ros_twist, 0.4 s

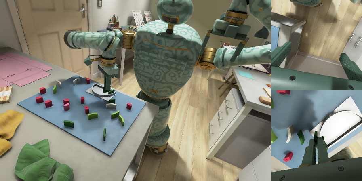R 474 -196 845, 0 0 -100, -56 -83 0, 6. L 344 226 1077, 0 0 -100, 0 100 0, 110. Base. Camera 977 78 1218, -81 -21 -55, -34 93 15

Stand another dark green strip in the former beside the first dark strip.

right_twist: {linear: {x: -0.022, y: -0.048, z: -0.009}, angular: {x: 0.02, y: -0.01, z: -1.09}}
right_gripper: {position: 0.004}
left_twist: {linear: {x: 0.000, y: 0.000, z: 0.000}, angular: {x: 0.00, y: 0.00, z: 0.00}}
left_gripper: {position: 0.110}
cmd_vel: {linear: {x: 0.000, y: 0.000}, angular: {z: 0.000}}
